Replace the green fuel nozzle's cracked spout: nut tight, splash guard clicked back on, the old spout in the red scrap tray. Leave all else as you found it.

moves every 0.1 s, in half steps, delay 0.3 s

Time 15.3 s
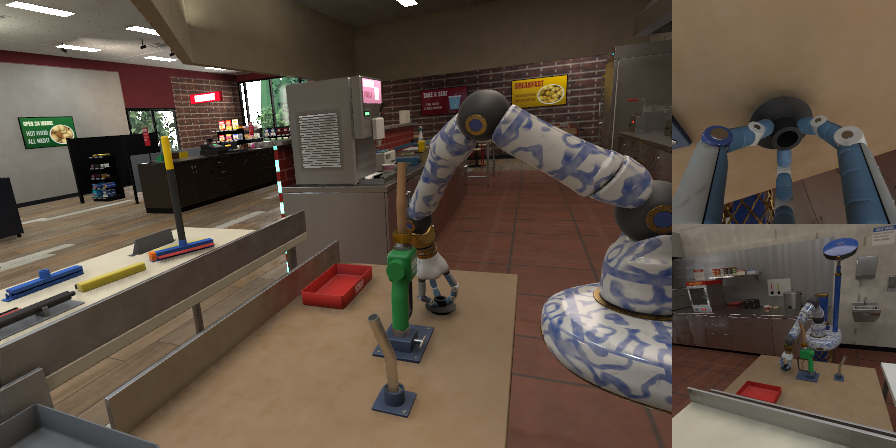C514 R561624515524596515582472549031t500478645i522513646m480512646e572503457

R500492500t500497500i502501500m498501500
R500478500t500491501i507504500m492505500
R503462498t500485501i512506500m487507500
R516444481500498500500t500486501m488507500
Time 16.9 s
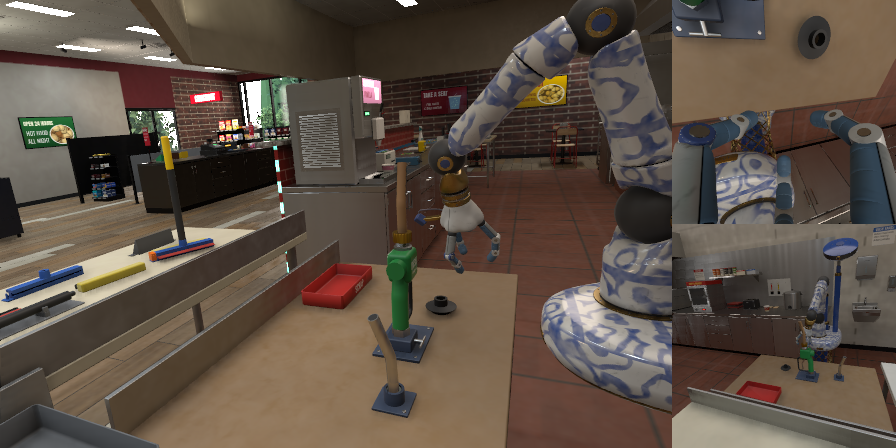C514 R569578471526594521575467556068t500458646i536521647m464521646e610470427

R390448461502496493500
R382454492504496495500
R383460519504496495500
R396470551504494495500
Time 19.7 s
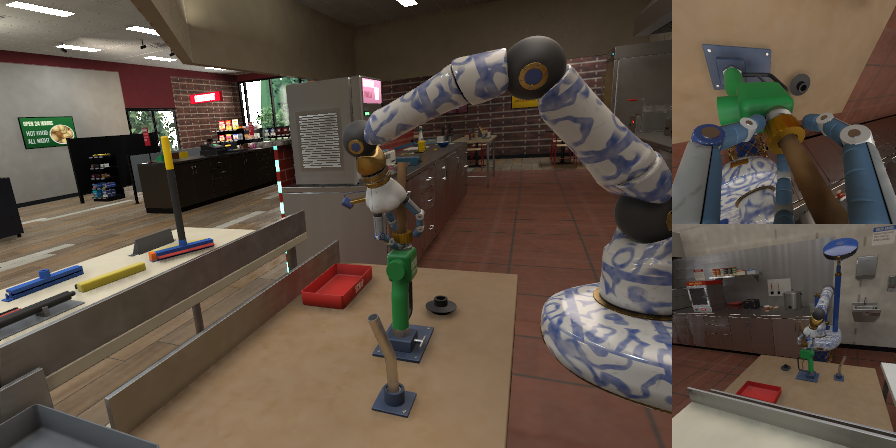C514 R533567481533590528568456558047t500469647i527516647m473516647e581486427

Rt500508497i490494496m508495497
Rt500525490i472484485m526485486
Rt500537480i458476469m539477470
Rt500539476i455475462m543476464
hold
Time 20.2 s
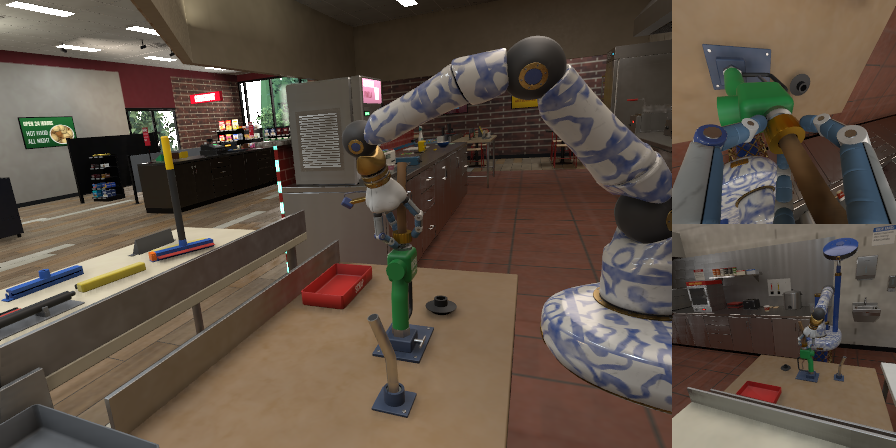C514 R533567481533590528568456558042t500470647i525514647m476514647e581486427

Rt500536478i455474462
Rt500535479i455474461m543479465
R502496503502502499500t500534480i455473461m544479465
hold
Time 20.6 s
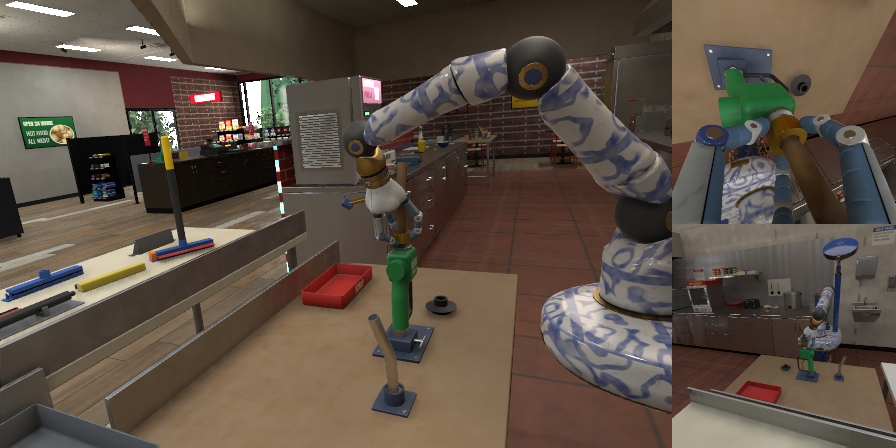C514 R532567480533590528569457559037t500475645i524514646m476511645e581486427

hold
R502496503502490499500
R504498502502478499500
R503496500502464499500m545481464
R506496501502452499500
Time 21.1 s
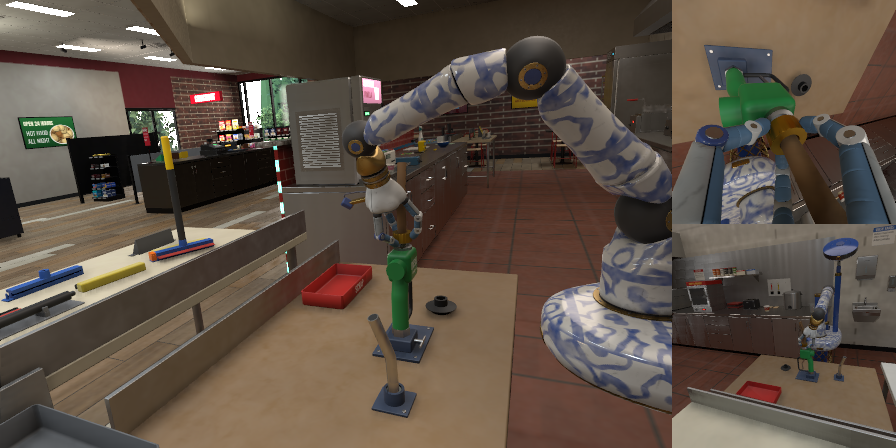C514 R532567480533590527569457558037t500475645i524514646m476511646e581486427

R506498501502444499500
R506498501502444499500
R504498502502444499500
R504498502503444500500
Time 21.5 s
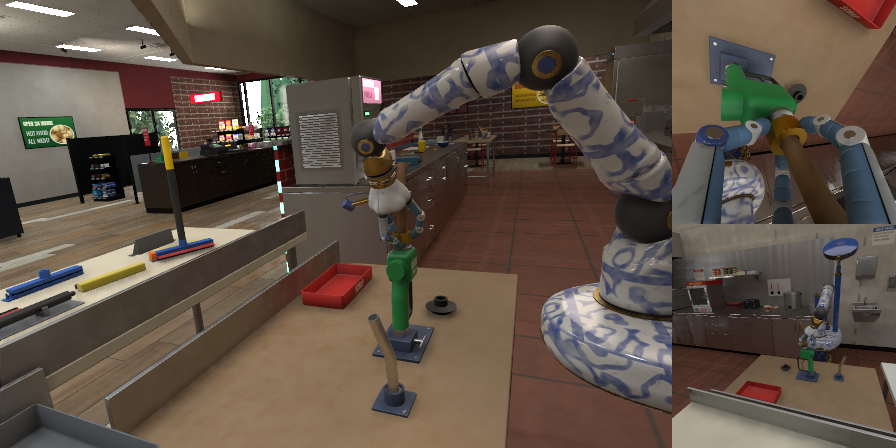C514 R533567480523591536549457576037t500475645i524514646m476511645e589480426

R505498504503444500500m545482464
R505498504502444499500
R502498503502456499500
R501498504503470500500
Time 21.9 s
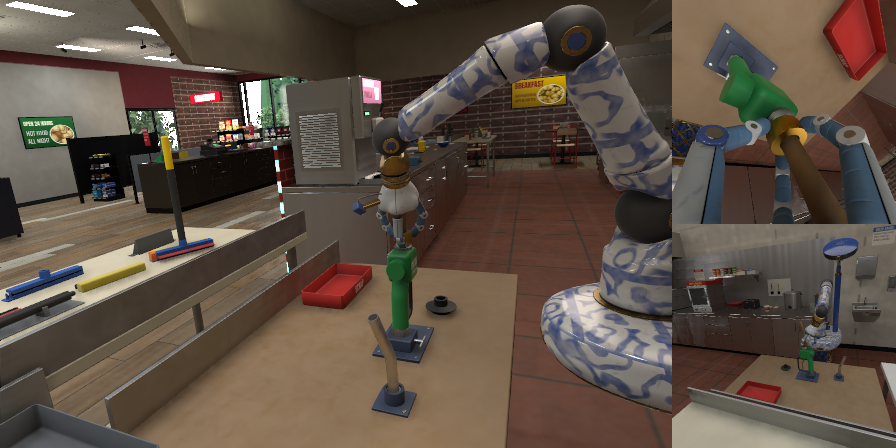C514 R533567480508590542519457588037t500475645i524514646m476512645e596476426

R500498503503484500500t500533481m545482464
hold
hold
R498496504t500526487i463478474m536482476
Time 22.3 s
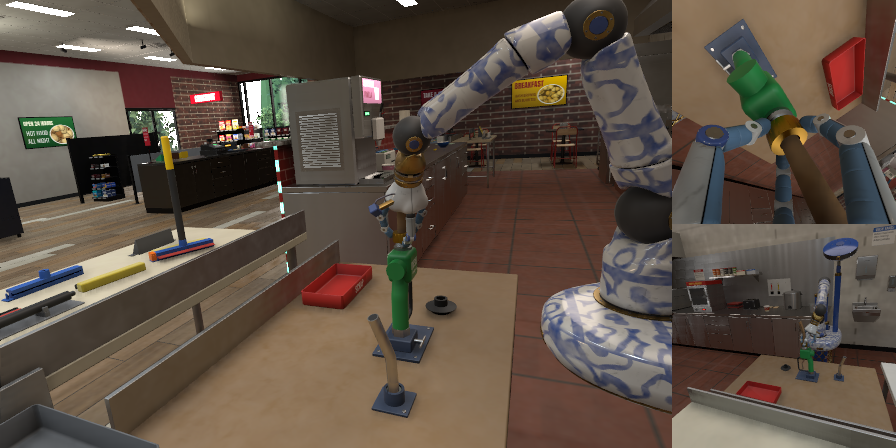C514 R534567480494590543488457589037t500475644i525514646m477512645e605472428

R498492504t500509497i485492495m515494495
R500488503t500499500i500500501m500501500
R500482503i501501500m500501500
R503482500t500500499i501501499m499502499
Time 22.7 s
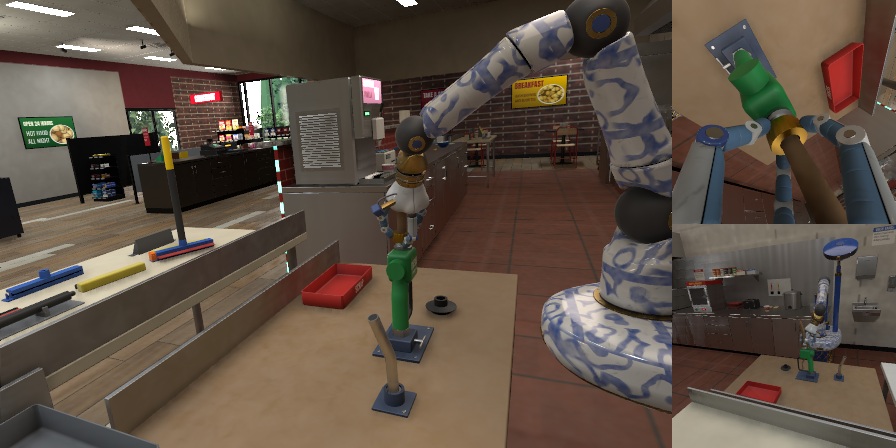C514 R534567480494590543487457589038t500474645i525514647m476512646e605472428

R508488501503500500500t500500499i501502499m499502499
R511496502504500499500t500496500i505504499m495504500
R513502501t500487501i510506500m489507501
R513506501503500500500t500481501i513508500m486509501
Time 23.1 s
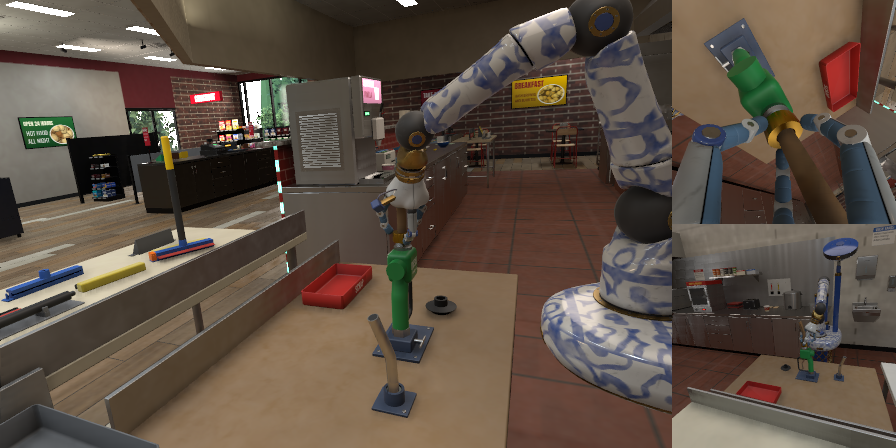C514 R534564480493590543487456589042t500471645i527515647m475513646e607471428

R513510501503500500500t500480501i515509500m484510501
R509516499503500500500t500481501i516509500m483510500
R504520499t500489501
R503524500t500494500
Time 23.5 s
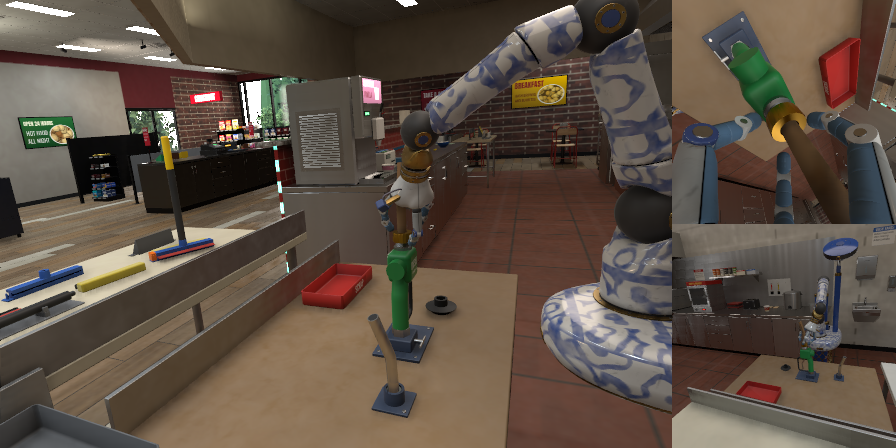C514 R537564481493589545487454588070t500456646i537521647m464521647e608470428

R501522502
R500512500
R500504500
hold
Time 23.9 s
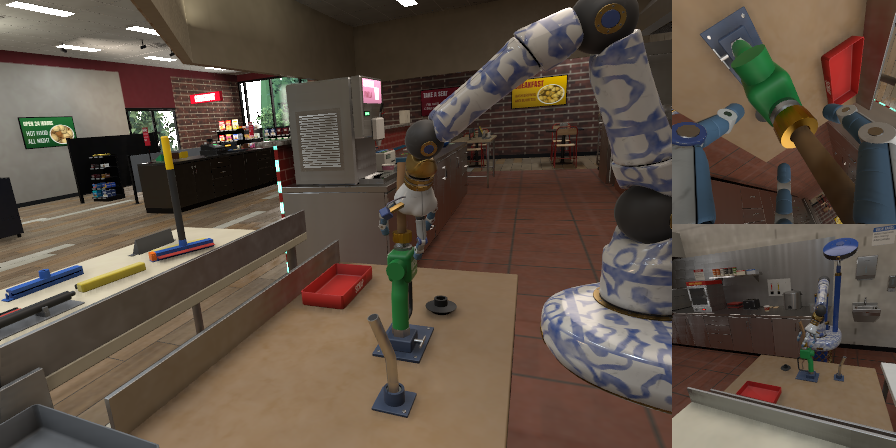C514 R538569481493588546487453587100t500441647i550529647m450529647e607471427

hold
R528500487
R548498475
R538496470
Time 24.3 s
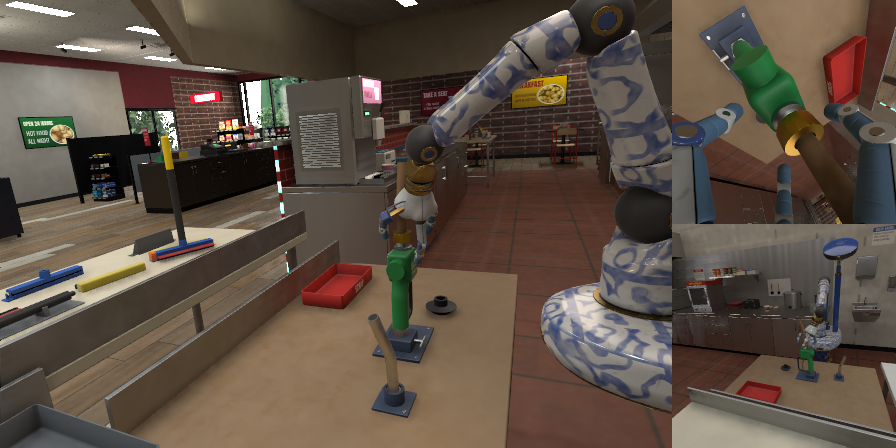C514 R538570481493588546487453587101t500441647i551529647m450529647e606471427

R515498467
R511498467i486492501
R516496474i482491502
R518498487i478491502
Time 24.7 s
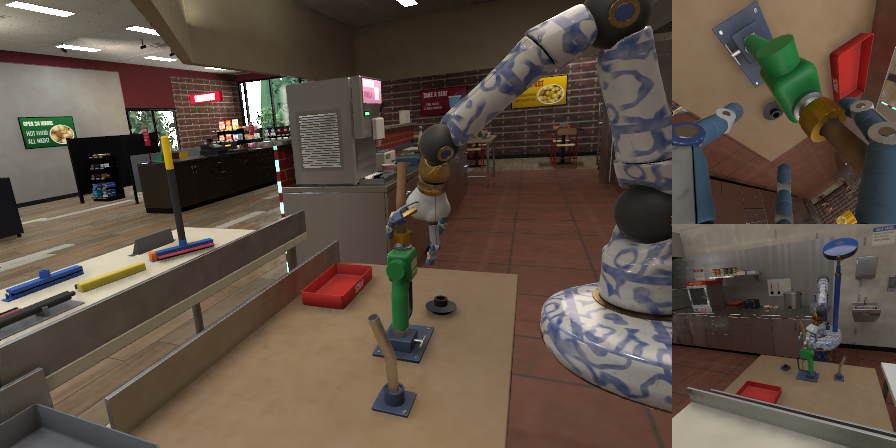C514 R544570476493588546487453588112t500441647i564537645m449529647e612469427

R519500496i478492501
R519502506i479494501
R521502515i479495501
R518502524i479500501
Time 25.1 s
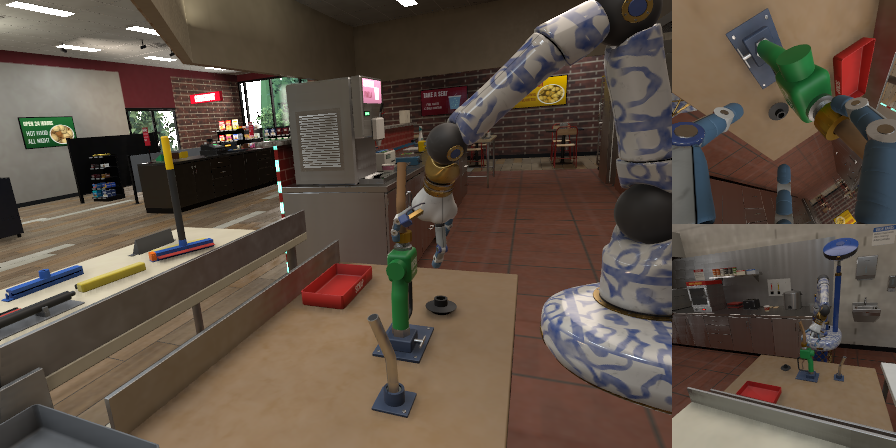C514 R546570471492588546486453587106t500441647i560527645m450529647e616468427

R514502532i484505501
R505502534i494511501
R506504538i498515502
R528508534i505520502
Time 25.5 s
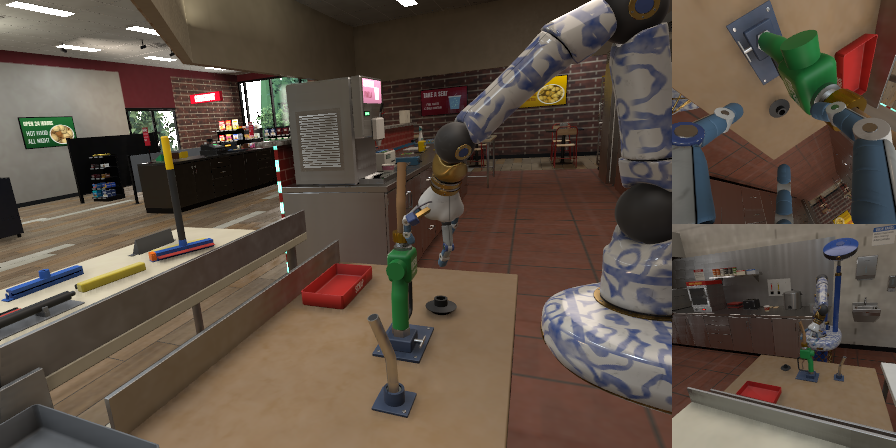C514 R549569473491588547486453587091t500441647i541513645m449529647e619467428

R542508517i513523502
R518504464i514518500
R478498422i510504500
R428500441i507497500
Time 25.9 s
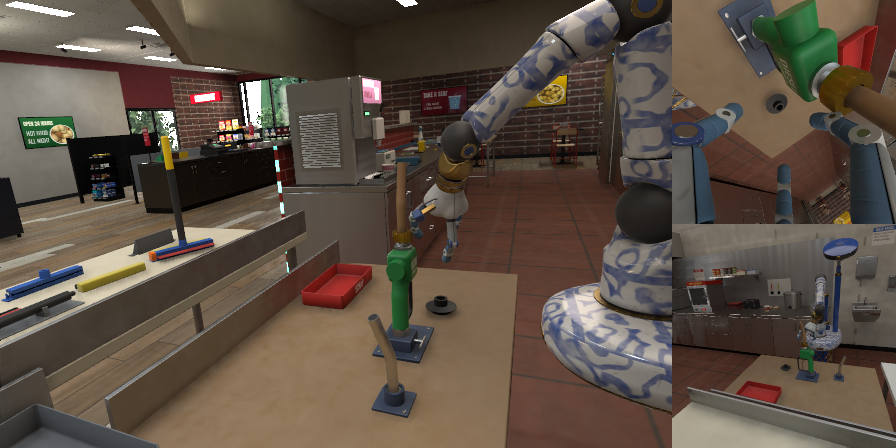C514 R555570479492588547487453587095t500441647i540529647m449529647e623467430

R402500492i504494500
R422500552
R465500588i502499500
R514498557
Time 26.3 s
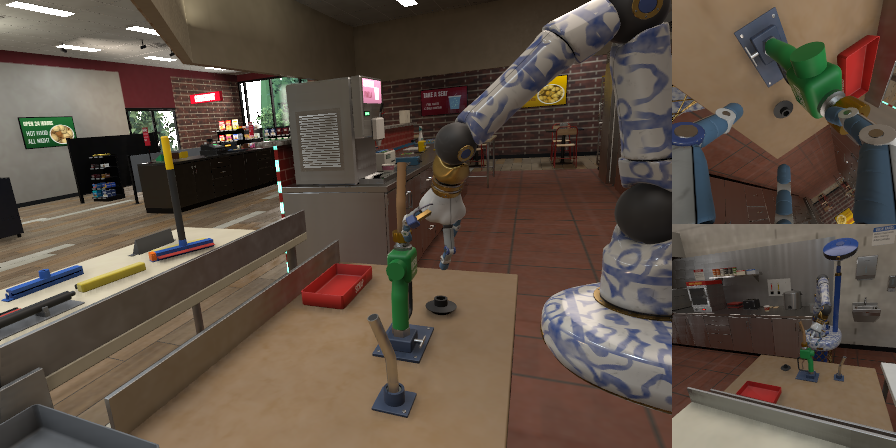C514 R543570468494588547487453587101t500441647i549530647m449529647e613469426

R544496503
R536496471
R516498468i493496500
R510498470i485492501
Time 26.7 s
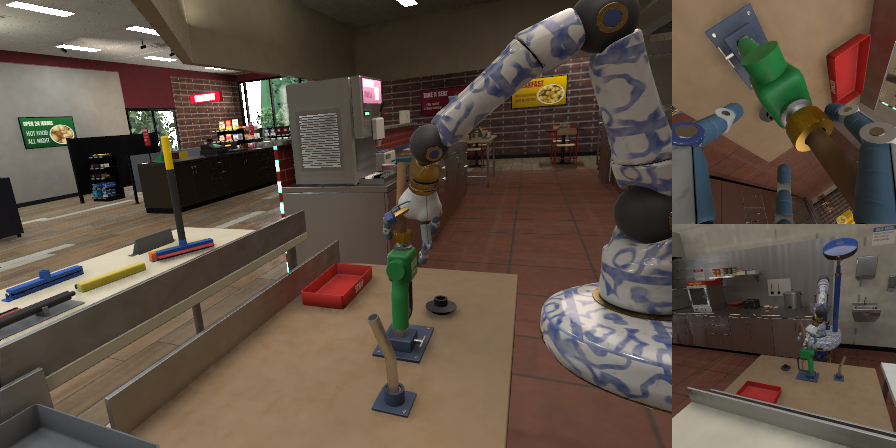C514 R542570478493588546487453588107t500441647i558533646m449529647e611470428

R515498477i481492501
R519498489i479493501
R520500497i480494501
R522500506i481495501
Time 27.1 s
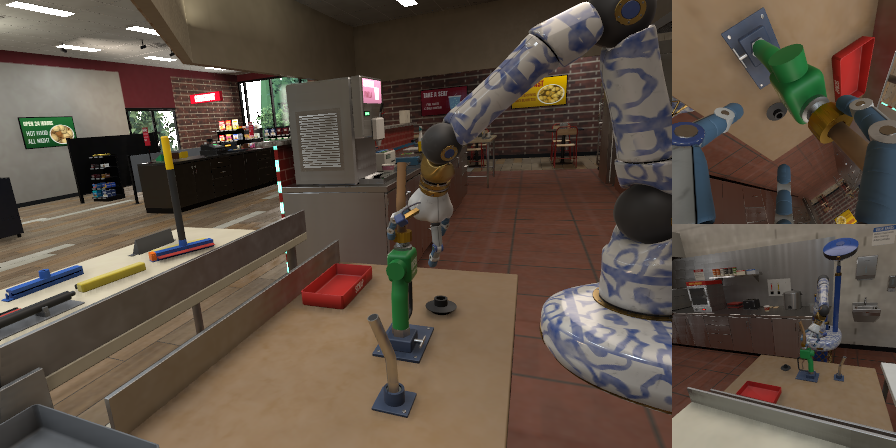C514 R545570472493588546487453587108t500441647i562531645m449529647e615469427

R522502516i480496502
R519502526i480499502
R514502532i485505502
R505502534i494511502
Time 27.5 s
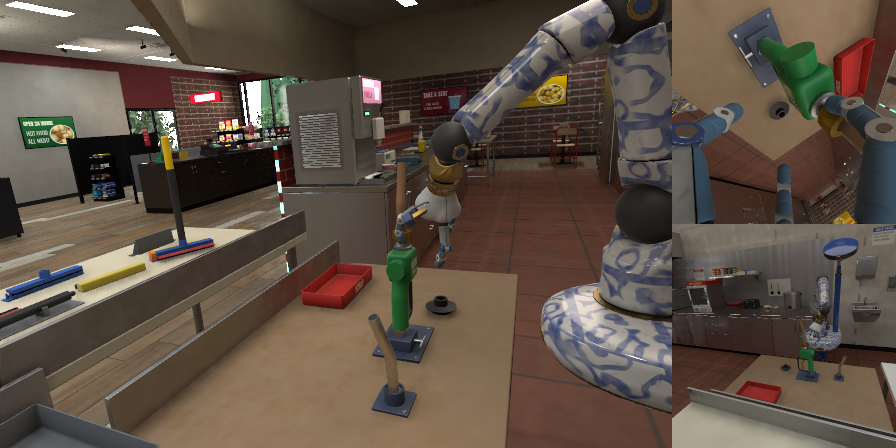C514 R548569471492588546486453587100t500441647i553519645m449529647e618468428

R507504540i498515501
R527508537i503520501
R543508521i511524501
R518504467i514520500
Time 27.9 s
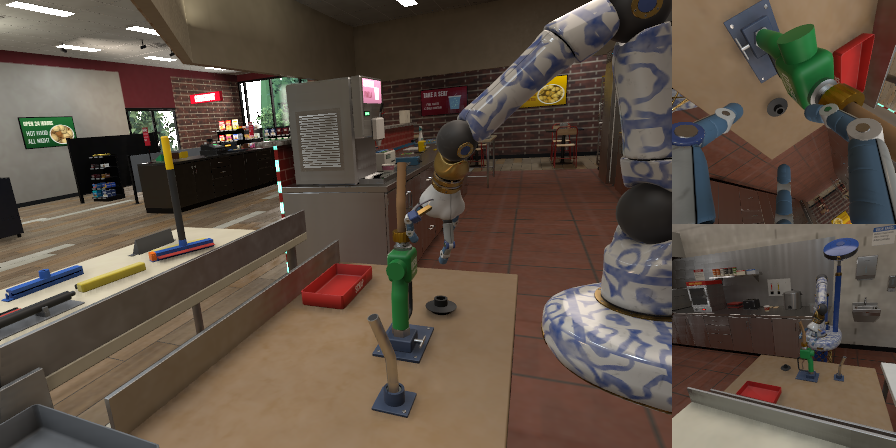C514 R550568476491588547485452587087t500441647i535510646m449529647e620467429

R479498421i510504500
R430500442i507497500
R404502494i504493500
R423502554i503498500
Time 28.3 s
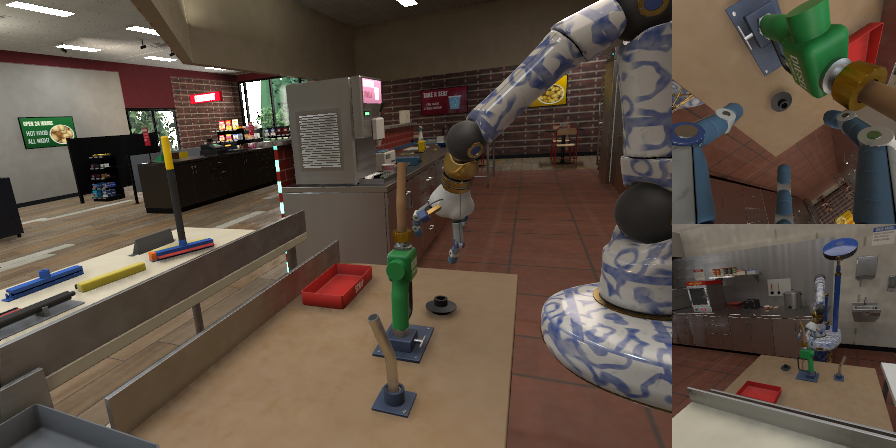C514 R553569470493588547487453587102t500441647i547536647m449529647e623467429

R464500586i502499500
R514496557
R545496504
R537496473
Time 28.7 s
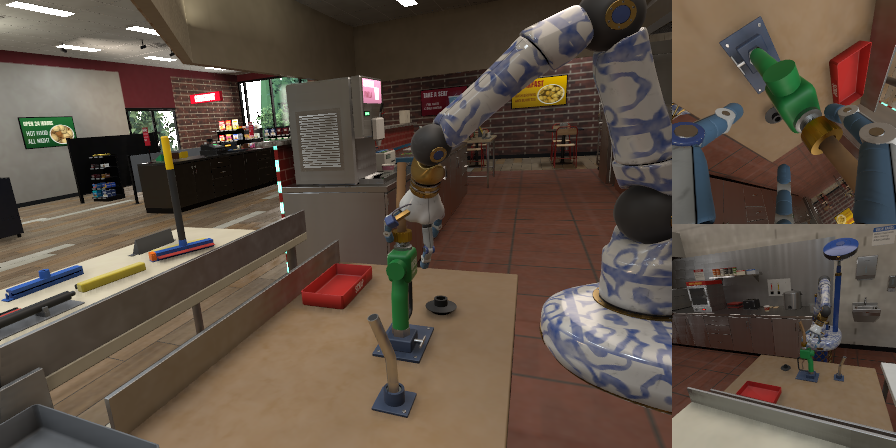C514 R539570475494588546487453588102t500441647i550530647m449529647e610470426

R516498468i493496500
R510496470i485493501
R515496477i481492501
R519498489i479493501
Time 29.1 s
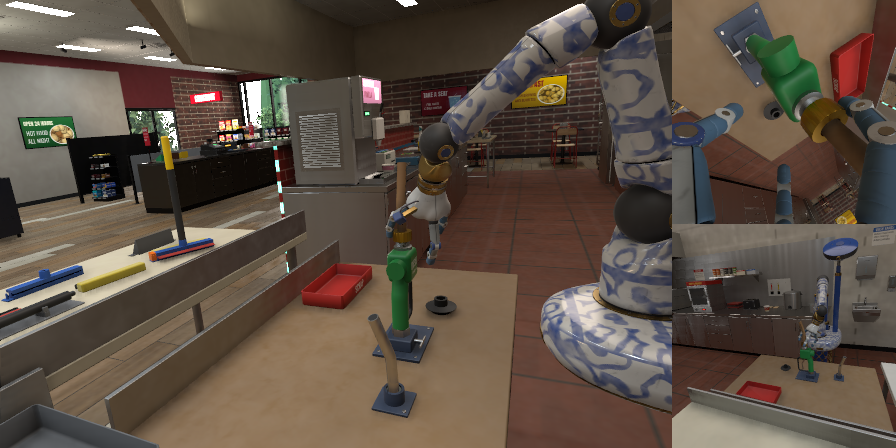C514 R544570475494589546487453588111t500441647i565535645m449529647e613469428

R520500497i479494501
R522502506i480495501
R522502516i478498501
R519502526i479502501
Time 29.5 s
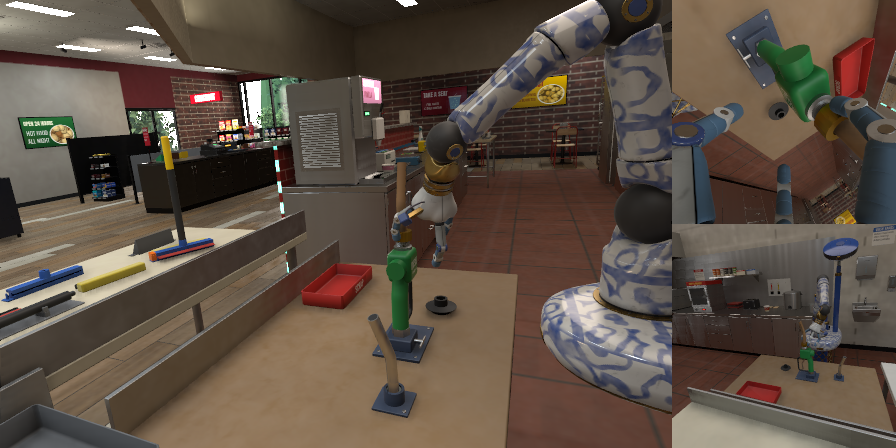C514 R546569471492588546486453587106t500441647i559527645m449529647e617468428

R512502533i485507502
R506502535i494512502
R507506540i499516502
R529508536i505520502
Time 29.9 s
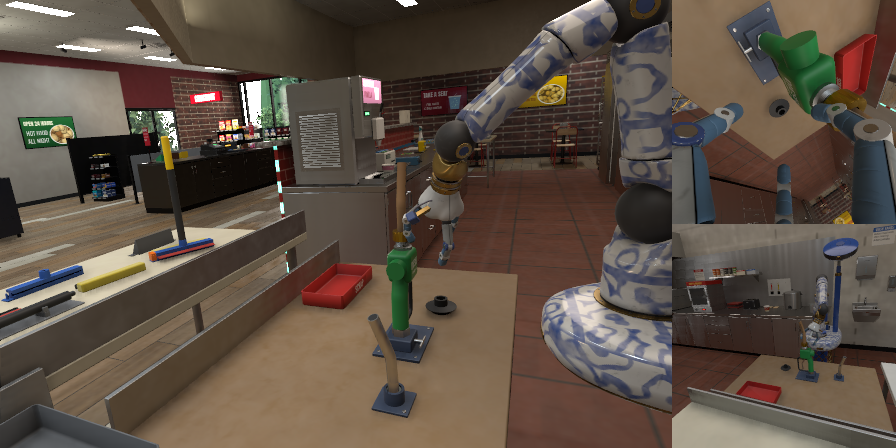C514 R549569473491588547486453587091t500441647i540515645m449529647e620467429

R543510518i513519501
R520502463i514510500
R478498422i511499499
R428500441i507495499
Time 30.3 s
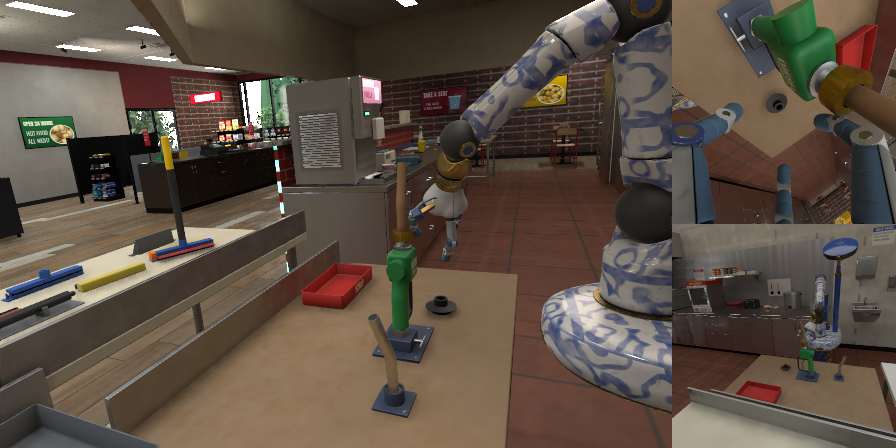C514 R555570479492588546487453587097t500441647i540532647m449529647e623467431

R402500492
R425500553
R462500590i501499500e446516505
R486498569
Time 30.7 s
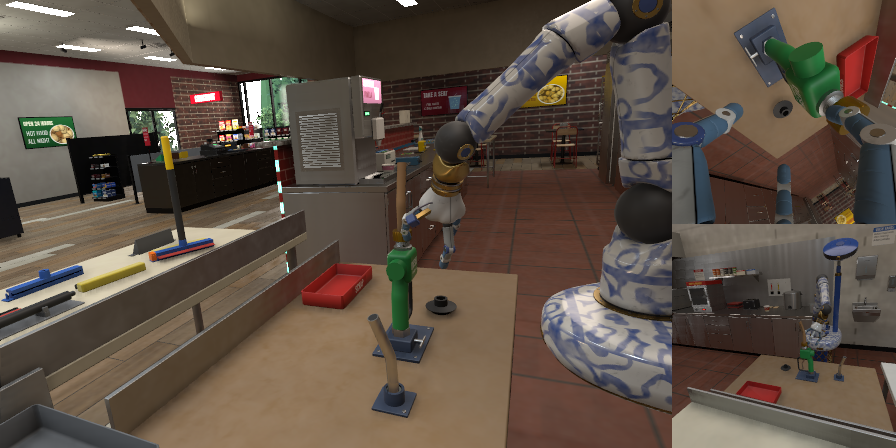C514 R543569468494588547487453587102t500441647i550530646m449529647e614469427

R496498528
hold
hold
hold
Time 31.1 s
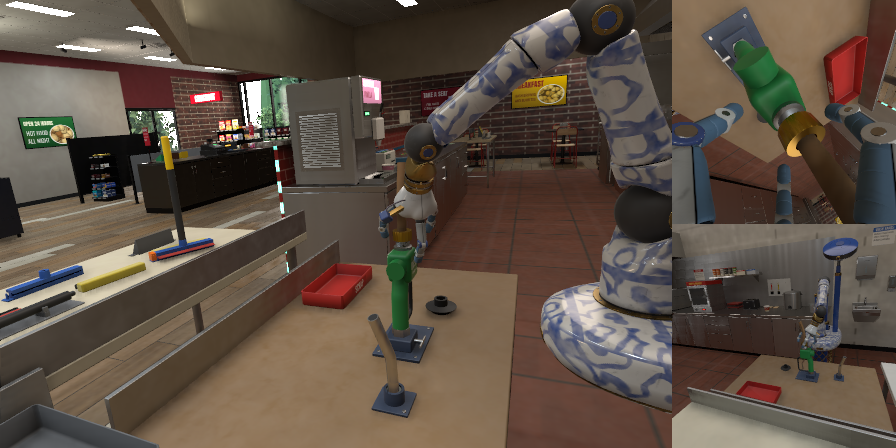C514 R537569481494589546487454588102t500441647i551530646m449529647e606471427

hold
R528498487
R550498473
R539496469
R516498468i493496501
